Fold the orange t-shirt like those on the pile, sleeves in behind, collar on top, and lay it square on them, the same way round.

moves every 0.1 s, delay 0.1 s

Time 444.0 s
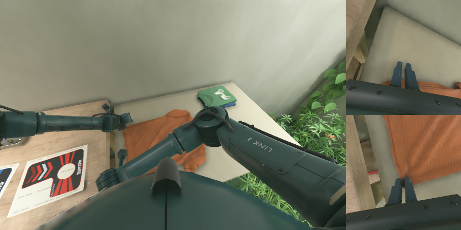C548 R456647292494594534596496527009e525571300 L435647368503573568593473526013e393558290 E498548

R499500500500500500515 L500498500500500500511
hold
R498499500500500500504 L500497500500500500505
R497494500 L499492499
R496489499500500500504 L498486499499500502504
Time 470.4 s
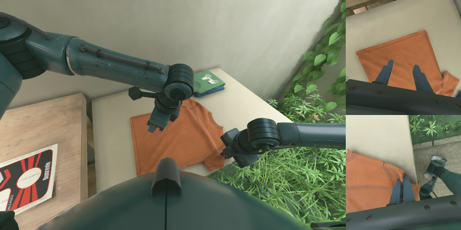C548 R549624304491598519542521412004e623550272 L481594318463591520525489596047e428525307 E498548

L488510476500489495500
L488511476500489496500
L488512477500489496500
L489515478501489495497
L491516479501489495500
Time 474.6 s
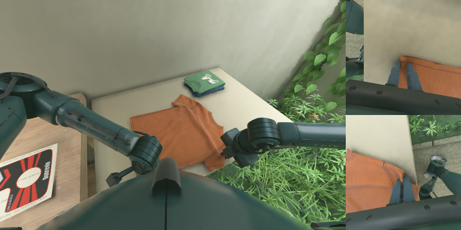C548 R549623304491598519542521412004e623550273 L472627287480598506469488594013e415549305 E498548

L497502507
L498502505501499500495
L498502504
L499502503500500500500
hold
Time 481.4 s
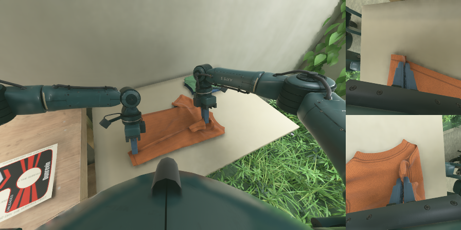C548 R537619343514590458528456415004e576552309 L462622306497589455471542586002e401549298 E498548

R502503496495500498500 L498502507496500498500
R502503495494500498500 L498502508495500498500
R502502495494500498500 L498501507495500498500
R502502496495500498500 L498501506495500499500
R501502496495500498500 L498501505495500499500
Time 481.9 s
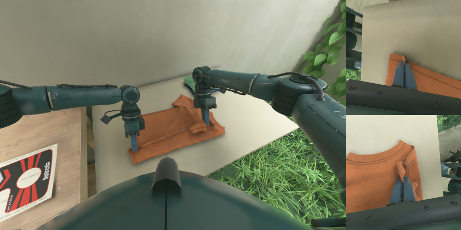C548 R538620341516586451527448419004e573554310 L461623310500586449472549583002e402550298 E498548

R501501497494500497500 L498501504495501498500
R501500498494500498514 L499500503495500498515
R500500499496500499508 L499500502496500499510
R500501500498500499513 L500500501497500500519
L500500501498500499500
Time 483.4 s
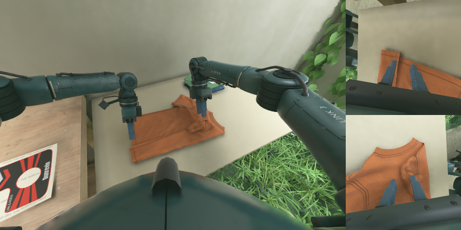C548 R533615352514590459528457414033e563552312 L457617322498588453472545585033e404547300 E498548

R495477512512500505503 L497478511511500504503
R496473510512500505500 L498475510511500503500
R497473509511500504500 L499475509509500503500
R498483505507500502500 L499484505505500502500e499486499
L500495501502500501500
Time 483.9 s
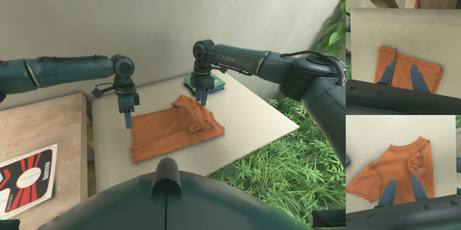C548 R531602358507598480531478407036e574543311 L456605328492595470469526591036e402538299 E498548

R500500500 L500500500
hold
R500500500
R501500500 L501500500
R503500499500501500500 L503500501500501500500 B500500502
R505500499 L504500502 B500500505
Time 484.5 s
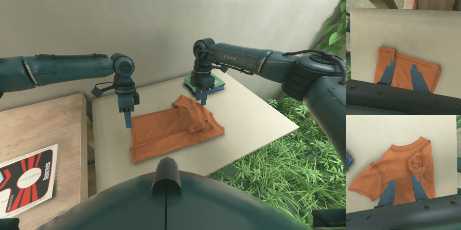C548 R531602358507598480531479407036e574542311 L456605328492595471469526592036e402537299 E498548

R507500498500501500500 L505500502500502500500 B500500508
R509500498500502500500 L506500502 B500500509
R511500497500503500500 L508500503500502500500 B500500511
R512500497500503500500 L510500504500503500500 B500500513
R513500496500503500500 L511500504500503500500 B500500514
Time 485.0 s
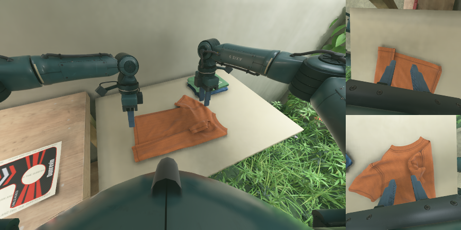C548 R535602357506598480528479406036e579542309 L459605329491595471472526593036e405537301 E498548

R515500495500503500500 L512500504500503500500 B500500516
R517500495500503500500 L513500504500503500500 B501499518
R518500495500504500500 L515500504500504500500 B501499519
R518500494500504500500 L516500505500504500500 B500500520
R519500493500504500500 L516500504500504500500 B500500521
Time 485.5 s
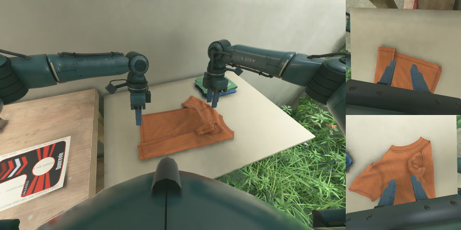C548 R544602354505598480522479405036e587542306 L466605331489595471478526594036e412538304 E498548

R520499492500504500500 L516500504500505500500 B500500522
R521500492500505500500 L518501505500505500500 B500500523
R521500491500505500500 L519501504500505500500 B500500524
R521500490500505500500e519495489 L518500503500504500500 B500500524
R521500490499505500500 L518500503500504500500e519496504 B501500524
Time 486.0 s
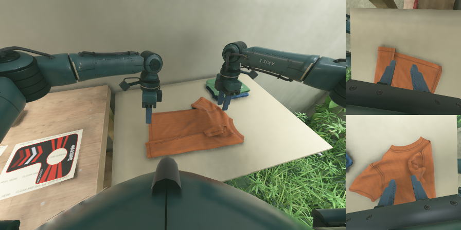C548 R555602350503598480514480403036e597542301 L475605334486595472486526596036e421539307 E498548

R521500490499505500500 L518500503500505500500e520496504 B501499524
R521500490500504500500 L519499503501505500500e518499503 B500499524
R521500489500504500500 L519500502501505500500 B500500523
R519499489500505500500 L518500501500505500500 B500500523
R518500489500505500500 L517501502500504499500 B500500523
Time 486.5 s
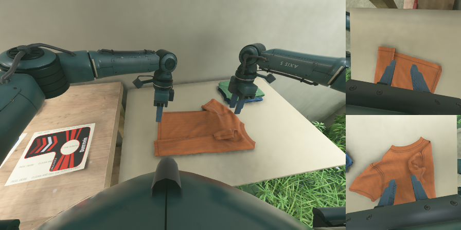C548 R566602344501598480505480402036e607540294 L485604335484595474495525597036e432538309 E498548

R518500490500504500500 L517500502500504499500 B500500522
R517500490500504500500 L516499501500504500500 B500500520
R515500490499504500500 L515500501500504500500 B500500519
R515500490499504500500 L514501500500504500500 B501499518
R513500491500503500500 L512500500500503500500 B501499517
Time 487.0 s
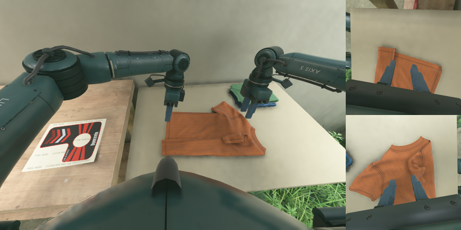C548 R576602338499598479497479402036e615540286 L495604336482595475503526597036e442540310 E498548

R512500492500503500500 L511500500500503500500 B500500515
R510500493 L510500500 B500500513
R508499493500502500500 L509500500500502500500 B500500511
R507500495500502500500 L508500500500502500500 B500500509
R506500496 L506500500 B500500507
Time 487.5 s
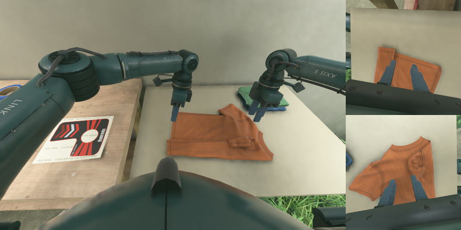C548 R581602334498598479492479402036e619540280 L500604336481595476507526596036e448540310 E498548

R504500497500501500500 L504500500500501500500 B500500506
R503500498
hold
L500500500
hold
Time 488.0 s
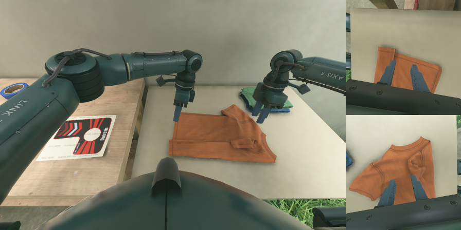C548 R583602332498598479491479403036e620540278 L502604336480595476509526596036e450540309 E498548

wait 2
R500499500e500502500 L500499500e500501500
Re500506499 Le499503500
Re501509499 Le499506500
Re500511499 Le499507500
Re500512499 Le499508500
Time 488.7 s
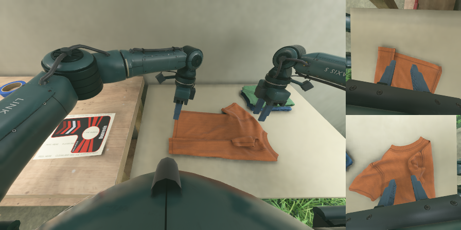C548 R583596332498598480491479403036e620538278 L502599336481595476509526596036e449538309 E498548

Re500513500 Le498509499
Re500513500 Le499508499
Re500513500 Le500509499
Re499513501 L500500500e500509499
R500500501e499511501 Le500508499
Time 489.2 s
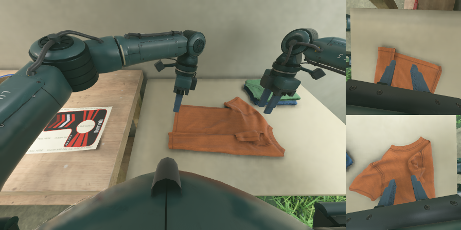C548 R583587332498598479491479403036e620535278 L502590336481595476509526596036e449532309 E498548

Re499507501
R500501500 L500500500
R500501500
hold
hold
L500501500
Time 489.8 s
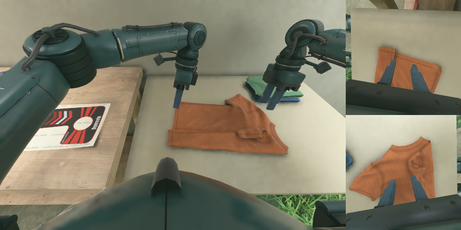C548 R583584332498598479491479403036e620534278 L502586336481595476509526596036e449531309 E498548

hold
hold
E486500
E460500
E431500
E417500
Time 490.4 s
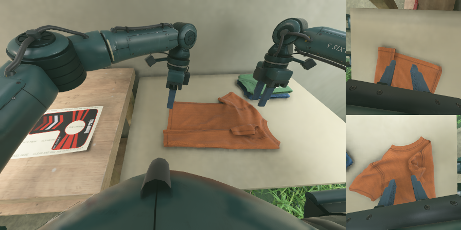C548 R569584343501598479504479402036e613534294 L488586335484595474496526596036e439531302 E490548

E425500
E451500
hold
hold
hold
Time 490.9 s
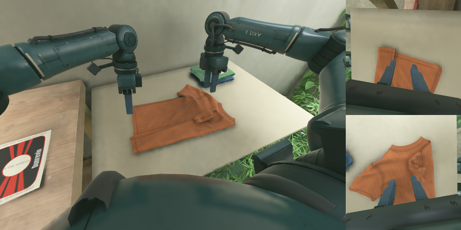C548 R537584357506598480529479407036e592534321 L460586329491595470471526592036e422531284 E475548

hold
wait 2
R501501490502500501500 L500501503501500499500
R503502481504500501500 L499503506502500498500
R504503478504500501500 L499503507502499497500
R503504479504500501500 L499503508503499497500
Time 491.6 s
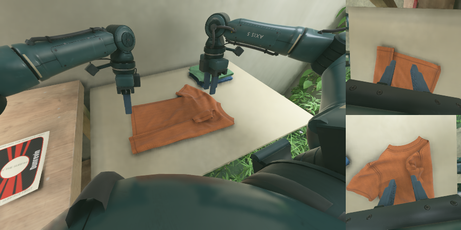C548 R537584353505598483530482406036e595535319 L460587330493596471471525592036e421531283 E475548

R502505480504500502500 L499504509503499497500
R502505482504500502500 L499504509503500496500
R502505484504500502500 L499505509503500496500
R502506485504500501500 L498505510503499496500
R501506487504500501500 L498505511504499496500
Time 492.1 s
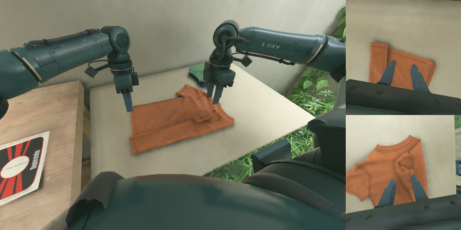C548 R538587343503600492530491405036e602536313 L459589334499597476472523593036e420533283 E475548

R501507489504500501500 L498505511504499496503
R500507491504500502500 L498505511504499495500
R500507493504500502500 L498505511504499495500
R500508495 L499505511504499496500
R500510496 L499505511503499496500
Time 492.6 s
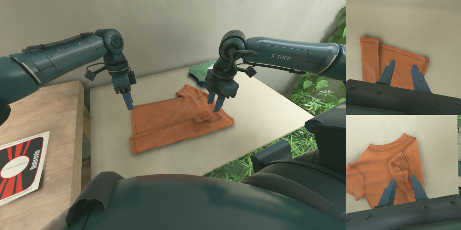C548 R538590338500600500530500405036e607538308 L458592340508598483472519594039e419536283 E475548

R499511496 L499505512504499495500
R499512496 L498505511504499495500
R499512497 L498504511504499496500
R500512497 L499504511504499496500
R500512498 L499505511503499496500
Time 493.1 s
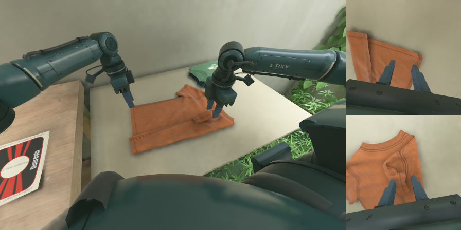C548 R538597335500600500530500405036e607540307 L457594347517598491471514595039e419539283 E475548

R500511499 L498505510503499496500
R500509500 L499504510503499496500
R500507500 L498503510503499496500
R500506500 L499503509503499497500
R500506500 L499504508503500497500
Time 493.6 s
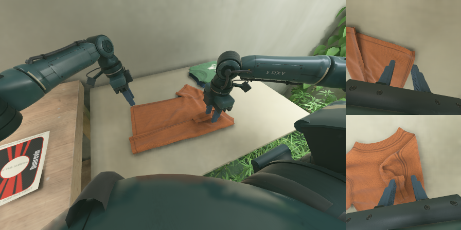C548 R538602335500600500530500405036e607540308 L457597352524597496471512595039e419542283 E475548

R500506500 L499503507503500497500
R500505500 L499503507502499497500
hold
R500501500 L500501501501500500500
L500500500
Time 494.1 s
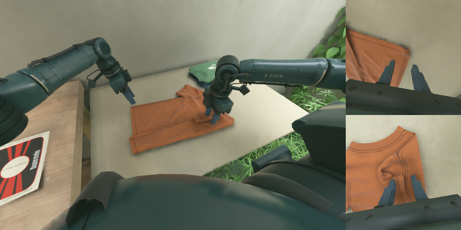C548 R538605335500600500530500405036e607541308 L456598355529596500470509595039e420544283 E475548

hold
hold
R500502500
R500503500500500500493
R499502502
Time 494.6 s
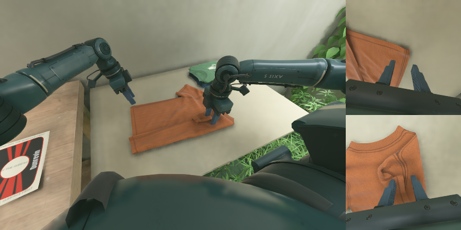C548 R538605335500600500530500405031e607541308 L456598355528596500470508595039e420544283 E475548

R498501504500500500490
R498500505
R499500504500500500493
R500500503
R499500503500500500493
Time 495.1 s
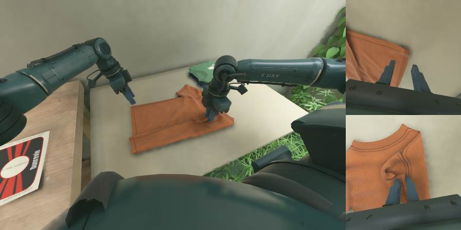C548 R537605337500600500530500405014e606541309 L456598355528596500470508595039e420543283 E475548

R499500503
R499500503500500500495
R499500502
R499500502
hold
